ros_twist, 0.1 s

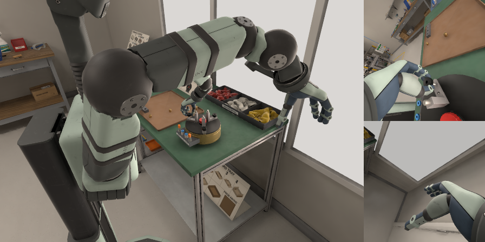R 525 -250 458, 0 0 -100, 100 0 0, 81, tips 13 -10 103, 18 89 104, 3 89 105, -11 90 102. L 419 409 121, 0 0 -100, 82 -57 0, 17, tips 12 -24 104, 20 -52 105, 5 -54 106, -8 -36 47. Base. Camera 180 -625 762, 16 83 -54, 97 -23 -7

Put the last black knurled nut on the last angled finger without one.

right_twist: {linear: {x: 0.000, y: 0.000, z: 0.000}, angular: {x: 0.00, y: 0.00, z: 0.00}}
right_gripper: {position: 0.081}
right_thumb: {thumb_x: 0.000, thumb_y: 0.000, thumb_z: 0.000}
right_index: {index_x: 0.000, index_y: 0.000, index_z: 0.000}
right_middle: {middle_x: 0.000, middle_y: 0.000, middle_z: 0.000}
right_ring: {ring_x: 0.000, ring_y: 0.000, ring_z: 0.000}
left_twist: {linear: {x: 0.002, y: 0.001, z: -0.027}, angular: {x: 0.00, y: 0.00, z: 0.00}}
left_gripper: {position: 0.002}
left_thumb: {thumb_x: 0.000, thumb_y: 0.000, thumb_z: 0.000}
left_index: {index_x: 0.000, index_y: 0.000, index_z: 0.000}
left_middle: {middle_x: 0.000, middle_y: 0.000, middle_z: 0.000}
left_ring: {ring_x: 0.000, ring_y: 0.000, ring_z: 0.000}
cmd_vel: {linear: {x: 0.000, y: 0.000}, angular: {z: 0.00}}
